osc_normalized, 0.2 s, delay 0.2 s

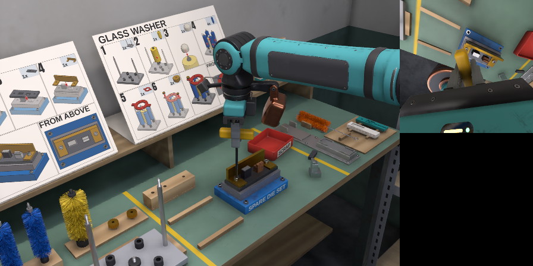R 698 81 192, 0 0 -100, 64 -77 1, 19. Camera 18 713 749, 69 -53 -50, -62 -78 -4

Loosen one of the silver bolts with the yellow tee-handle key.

[0.000, 0.000, 0.000, 0.000, 0.000, 0.000, 1.00]
